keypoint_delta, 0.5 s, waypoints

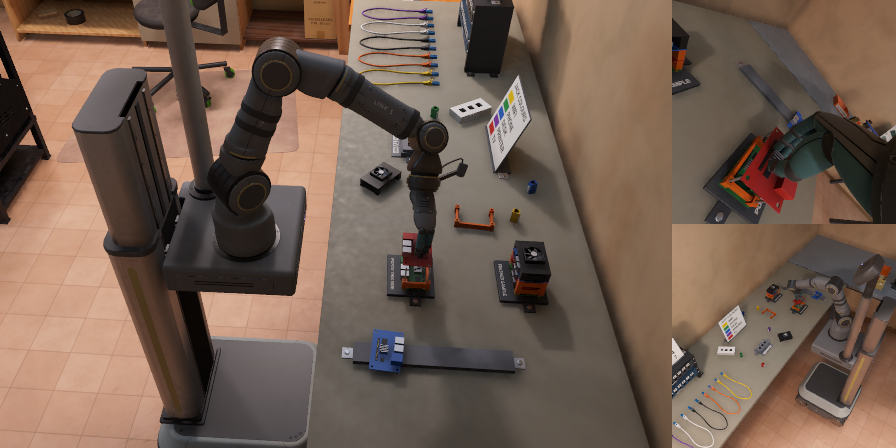R 179 903 863, -3 100 0, -10 0 -100, 12, tips 13 27 104, 17 51 106, 4 52 105. Base. Camera 1000, 0 70 71, 100 -1 0

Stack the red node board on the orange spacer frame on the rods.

R500509501500500482503499507t501507498i500495499m500497499 B500500500
